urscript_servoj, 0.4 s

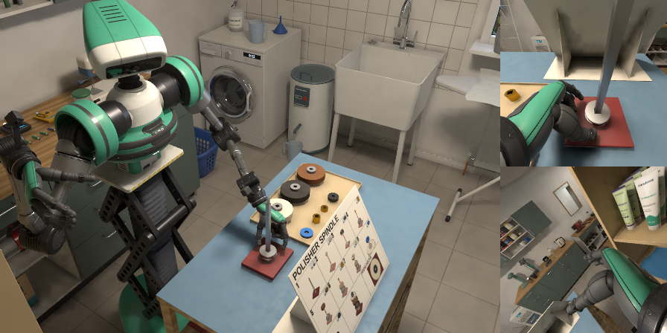R joints 12 44 62 133 63 -97 82, 342 -461 518, 81 49 -32, 51 -86 -3, 96, tips 15 -12 123, 21 106 124, 4 106 125, -13 107 122, -28 104 102. L joints 20 25 -43 101 6 -52 82, 515 28 47, 21 -55 -81, -94 -33 -3, 45, tips 15 -5 124, 15 -87 125, 6 -43 74, -10 -40 65, -21 -39 59. Torso joints 387. Base. Camera 1018 -836 1076, -45 68 -58, 84 55 -2
servoj([0.2081, 0.7733, 1.0837, 2.3147, 1.1069, -1.6891, 1.4278]) # right
rq_move(0) # right
set_thumb([0.015, -0.012, 0.123]) # right
set_index([0.021, 0.106, 0.124]) # right
set_middle([0.004, 0.106, 0.125]) # right
set_ring([-0.013, 0.107, 0.122]) # right
set_little([-0.028, 0.104, 0.102]) # right
servoj([0.3433, 0.4422, -0.7506, 1.7575, 0.1023, -0.9024, 1.4355]) # left
rq_move(135) # left
set_thumb([0.015, -0.005, 0.124]) # left
set_index([0.015, -0.087, 0.125]) # left
set_middle([0.006, -0.043, 0.074]) # left
set_ring([-0.010, -0.040, 0.065]) # left
set_little([-0.021, -0.039, 0.059]) # left
set_torso([0.387])
set_base([0.000, 0.000, 0.0000])

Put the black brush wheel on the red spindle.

servoj([0.1806, 0.6794, -0.5980, 1.9973, 0.1615, -0.9048, 1.5266]) # left
set_index([0.015, -0.088, 0.125]) # left
set_ring([-0.010, -0.040, 0.066]) # left
set_base([0.000, 0.000, -0.0003])
